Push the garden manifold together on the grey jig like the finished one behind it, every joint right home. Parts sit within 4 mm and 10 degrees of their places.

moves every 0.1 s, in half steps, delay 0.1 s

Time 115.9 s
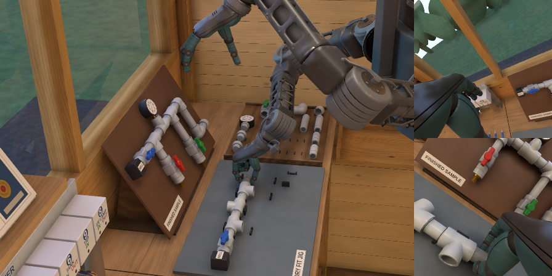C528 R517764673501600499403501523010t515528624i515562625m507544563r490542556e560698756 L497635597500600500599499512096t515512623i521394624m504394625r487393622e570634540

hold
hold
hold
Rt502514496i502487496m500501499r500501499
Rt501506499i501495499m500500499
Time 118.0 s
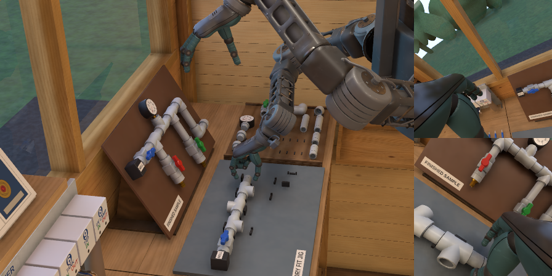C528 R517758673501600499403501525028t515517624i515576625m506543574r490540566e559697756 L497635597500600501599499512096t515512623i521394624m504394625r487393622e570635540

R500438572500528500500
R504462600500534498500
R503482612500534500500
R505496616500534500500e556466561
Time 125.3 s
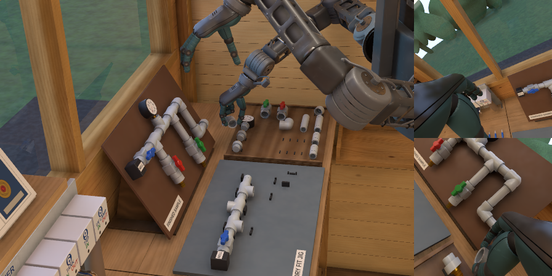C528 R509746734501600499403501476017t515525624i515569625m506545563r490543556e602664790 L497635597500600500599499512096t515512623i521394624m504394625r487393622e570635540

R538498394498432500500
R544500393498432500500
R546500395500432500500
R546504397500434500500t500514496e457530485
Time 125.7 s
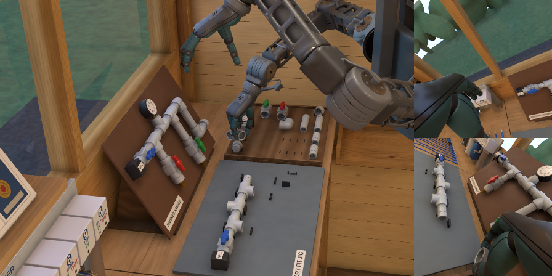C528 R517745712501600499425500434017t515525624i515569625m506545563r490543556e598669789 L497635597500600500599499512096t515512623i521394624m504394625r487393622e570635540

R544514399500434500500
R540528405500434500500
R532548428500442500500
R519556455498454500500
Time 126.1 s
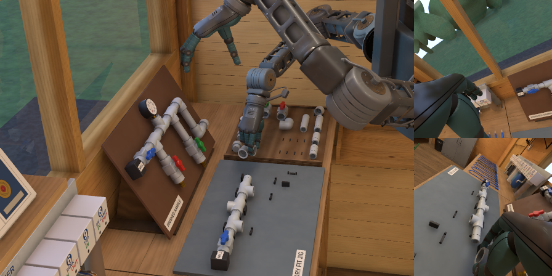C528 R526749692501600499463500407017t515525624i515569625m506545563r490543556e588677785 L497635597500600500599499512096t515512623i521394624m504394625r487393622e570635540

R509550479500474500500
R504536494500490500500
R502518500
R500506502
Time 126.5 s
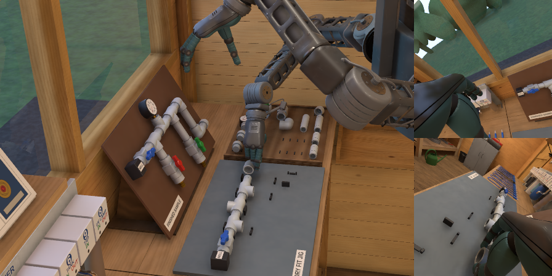C528 R528759688501600499479499402017t515525624i515569625m506545563r490543556e582684781 L497635597500600500599499512096t515512623i521394624m504394625r487393622e570635540

hold
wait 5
R500504496
R500508492
R501514488500502500500
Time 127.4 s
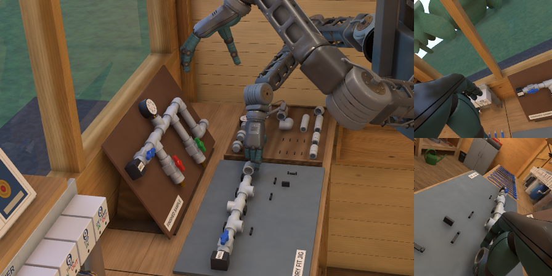C528 R528759687501600499478499402017t515525624i515569625m506545563r490543556e582685780 L497635597500600500599499512096t515512623i521394624m504394625r487393622e570635540

R501518488
R502518492
R500516498
R500512500
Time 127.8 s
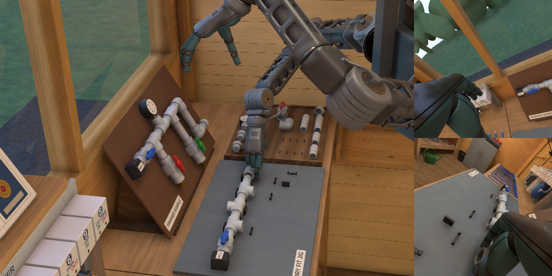C528 R528763686501600499477499403017t515525624i515569625m506545563r490543556e581687779 L497635597500600500599499512096t515512623i521394624m504394625r487393622e570635540

R500510500
hold
hold
hold
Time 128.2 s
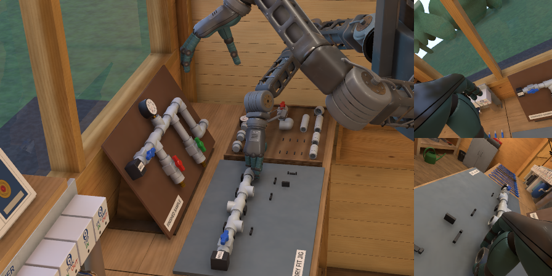C528 R528764686501600499477499403017t515525624i515569625m506545563r490543556e581687779 L497635597500600500599499512096t515512623i521394624m504394625r487393622e570635540

hold
R498498498
R498498496
R498500494
R498500492
R497500490
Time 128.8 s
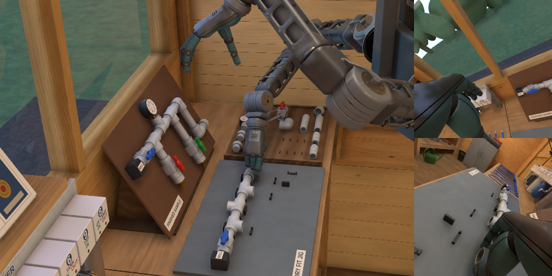C528 R528764685501600499477499403017t515525624i515569625m506545563r490543556e581688778 L497635597500600500599499512096t515512623i521394624m504394625r487393622e570635540

R497500490
R498500492
R498500492
R497500490
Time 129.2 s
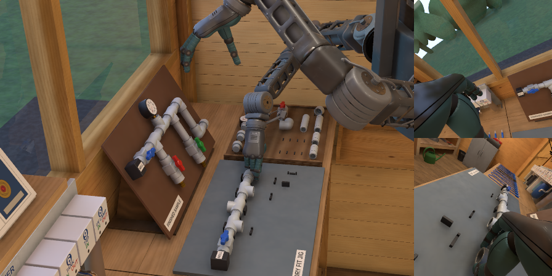C528 R527764683501600499477499403017t515525624i515569625m506545563r490543556e579689777 L497635597500600500599499512096t515512623i521394624m504394625r487393622e570635540

R499500490
R500500492t502514497
R500500494
R500500498
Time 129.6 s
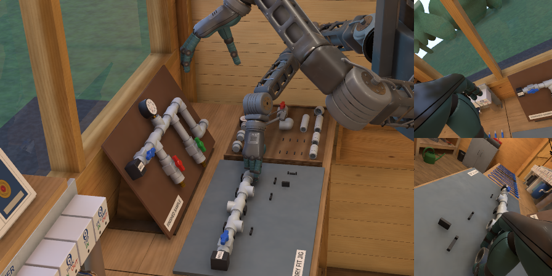C528 R527764681501600499477499403017t515525624i515569625m506545563r490543556e578690777 L497635597500600500599499512096t515512623i521394624m504394625r487393622e570635540

hold
hold
hold
hold
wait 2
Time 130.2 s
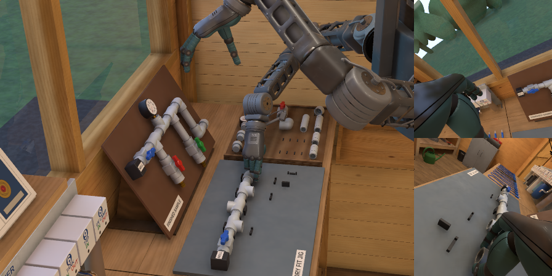C528 R527764681501600499477499403017t515525624i515568625m506545563r490543556e578690776 L497635597500600501599499512096t515512623i521394624m504394625r487393622e570635540

hold
Rt500508499i501493499
Rt500499500i500499500
Rt500498500i500502500
Rt500496500i500504500
Rt500496500i500504500
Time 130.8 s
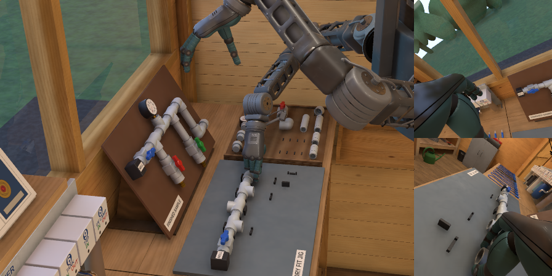C528 R527764681501600499477499403021t515522624i515570625m506545563r490543556e578690776 L497635597500600500599499512096t515512623i521394624m504394625r487393622e570635540

Ri500503500m500500501r500500501
Ri500502500m500499505r500498505
Rt500499500i500502500m500500506r500499505
R502500500t500499500m500500506r500499505
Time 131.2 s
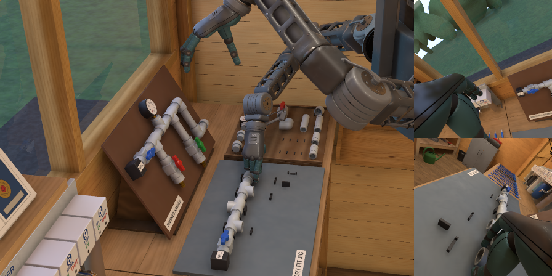C528 R527764681501600499477499403025t515519624i515574625m506544566r490542559e578690776 L497635597500600500599499512096t515512623i521394624m504394625r487393622e570635540

Rm500500506r500499505
Rm500499505r500499504
Rr500499503
R500490500
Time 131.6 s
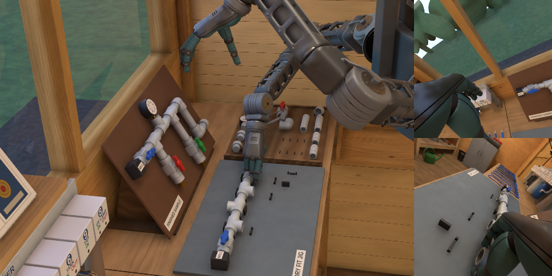C528 R527764681501600499477499403026t515518624i515575625m506544573r490541565e578690776 L497635597500600500599499512096t515512623i521394624m504394625r487393622e570635540

R500476500
R500458502500498500500
R500442504500492500500
R507434518500482500500
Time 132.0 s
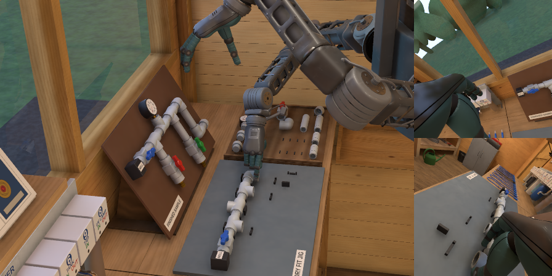C528 R527756681501600499480499402026t515518624i515575625m506544574r490540566e579687778 L497635597500600501599499512096t515512623i521394624m504394625r487393622e570635540

R520436539500470500500
R532452560500462500500
R538470574500460500500
R543488580500460500500
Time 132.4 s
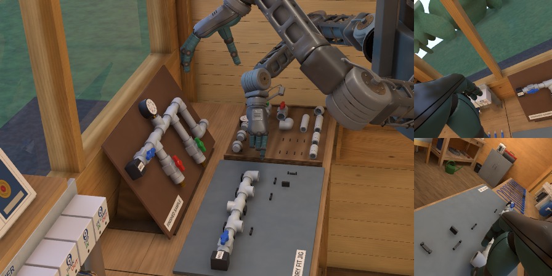C528 R533746692500600499504499400026t515518624i515575625m506544574r490540566e586679783 L497635597500600501599500512096t515512623i521394624m504394625r487393622e570635540

R545496583500460498500
R543500584500460498500
R543500584500460500500
R543502584502460500500
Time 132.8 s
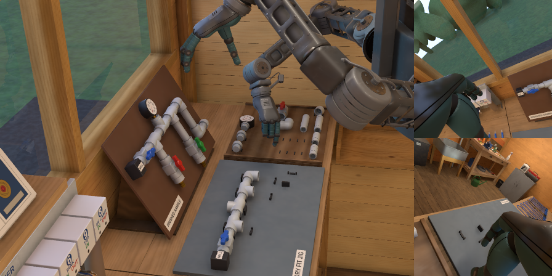C528 R542745710500600499532499405026t515518624i515575625m506544574r490540566e595671788 L497635597500600501599499512096t515512623i521394624m504394625r487393622e570635540

R545502583502460500500
R543500582500460500500
R543500584500460500500
R543500584502462498500
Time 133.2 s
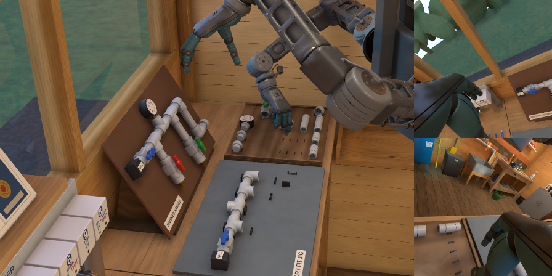C528 R550745725499600498554499416026t515518624i515575625m506544574r490540566e601666790 L497635597500600501599499512096t515512623i521394624m504394625r487393622e570635540

R545502583502462498500
R543500582500460500500
R543500582500460500500
R543500584502460500500
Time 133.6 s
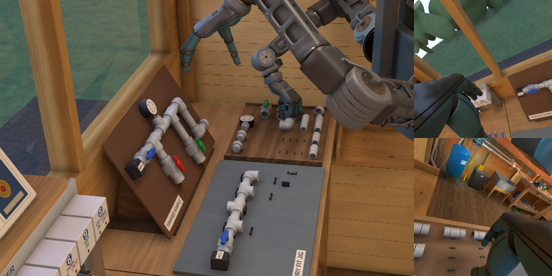C528 R558746742500600498575499434026t515518624i515575625m506544574r490540566e608659791 L497635597500600501599499512096t515512623i521394624m504394625r487393622e570635540

R545502583502460500500e532476500
R543502584500460500500e534478500
R543506582500462500500
R539514576502464500500
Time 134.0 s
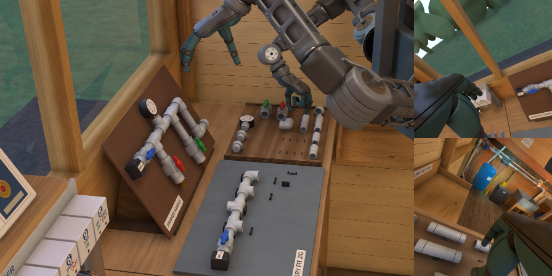C528 R568746761499600498592500461026t515518624i515575625m506544574r490540566e616652791 L497635597500600501599500512096t515512623i521394624m504394625r487393622e570634540

R534524562502468500500
R523530543502476498500
R514534525500486500500
R505528512500494500500
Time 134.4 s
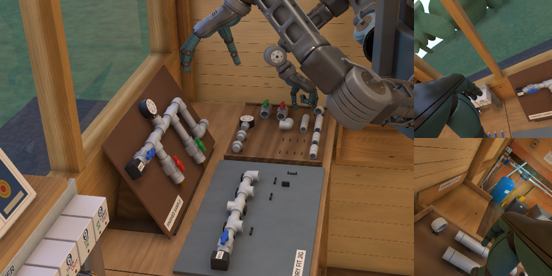C528 R574752771500600499597500477026t515518624i515575625m506544574r490540566e617651790 L497635597500600501599499512096t515512623i521394624m504394625r487393622e570634540

R502514504
hold
hold
R500510500t500504500i500497500
R500522500500498500500t500505500i500496500
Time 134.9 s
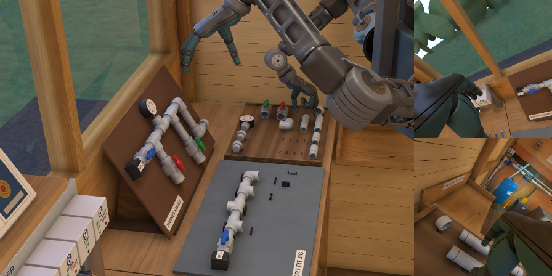C528 R574754772500600499598500478026t515518624i515575625m506544574r490540566e616652791 L497635597500600500599499512096t515512623i521394624m504394625r487393622e570634540

R500532500t500503500i500497500
R500536498t500505499i500495499
R500536498t500499500i499500500
R500532500t500499500i500501500
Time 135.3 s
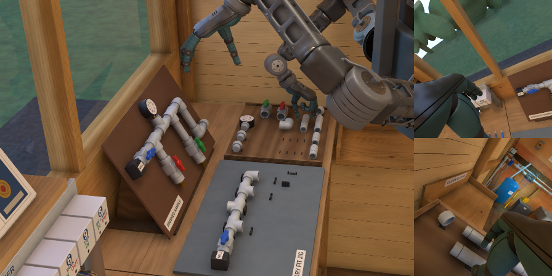C528 R574760772500600499598500479020t515523624i515571625m506544574r490540566e613654791 L497635597500600500599499512096t515512623i521394624m504394625r487393622e570634540

R500524502
R500516500
R500508500
hold
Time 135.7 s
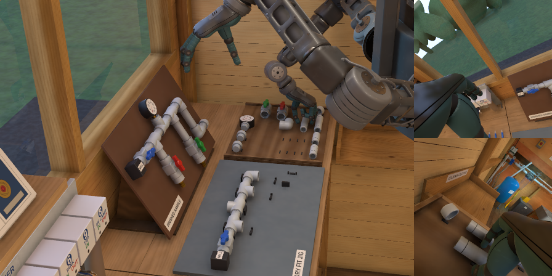C528 R574765772500600499598500479021t515522624i515572625m506544574r490540566e611657791 L497635597500600500599499512096t515512623i521394624m504394625r487393622e570634540

hold
hold
Rt500505500i500495500
Rt500501500i500498500
Rt500506499i500495499m500500499r500500499
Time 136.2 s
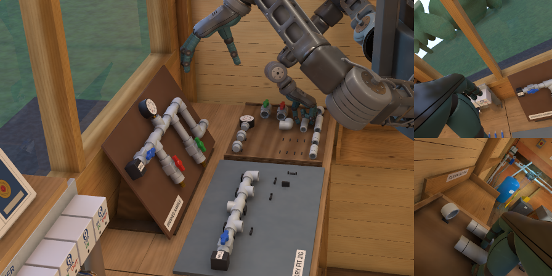C528 R574765772500600499598500479017t515524624i515570625m506544574r490540566e611657791 L497635597500600500599499512096t515512623i521394624m504394625r487393622e570634540

Rt500504500i500496500m500500501r500500501
Rm500500501r500500501
Rt500502501
Rt500503500i500496500
Rt500498500
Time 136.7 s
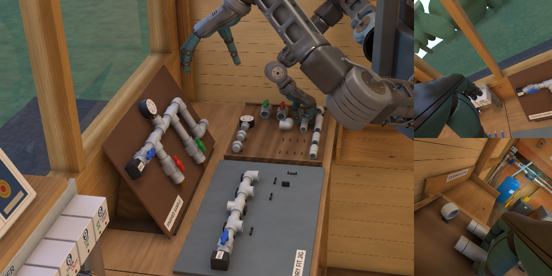C528 R574765772500600499598500479012t515528624i516566625m506543574r490540566e611657791 L497635597500600501599499512096t515512623i521394624m504394625r487393622e570634540

Rt500504499i500496499m500500499r500500499
Rt501511497i501492497m500500497r500500497
Rt501518495i502487496
Rt501516495i502487496m500500497r500500497
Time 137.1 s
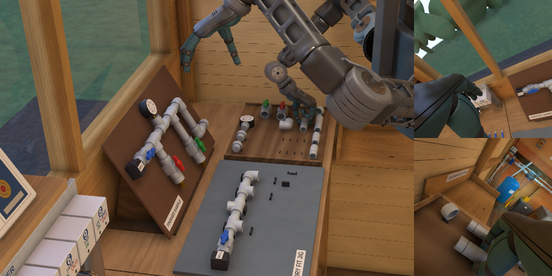C528 R574765772500600499598500479010t515529624i515564625m507544573r490540565e611657791 L497635597500600500599499512096t515512623i521394624m504394625r487393622e570634540

R500498500t501515496i502486496m500500497r500500497
R500484500m500500497r500500497
R500468498m500500497r500500497
R500448498502506500500
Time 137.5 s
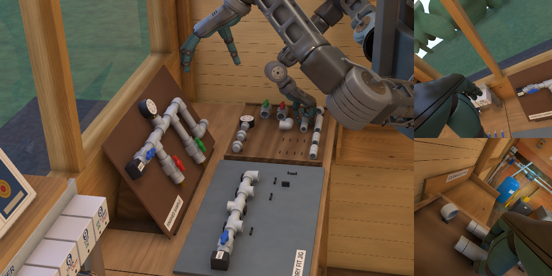C528 R574764772500600499598500479009t515530624i516564625m507544569r490540561e611656791 L497635597500600500599499512096t515512623i521394624m504394625r487393622e570634540

R497436490500514500500m500500497r500501497
R488430471500526500500
R481436445500534500500m500500497r500501498
R475456423500538500500
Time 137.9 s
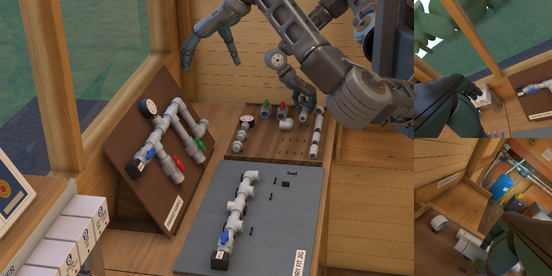C528 R572750768500600500594500466009t515530624i516564625m507544566r490541557e617650790 L497635597500600501599499512096t515512623i521394624m504394625r487393622e570634540

R471478414500540500500m500501498r500501499
R468494408498540500500
R468498406498538500500
R468500408498538500500
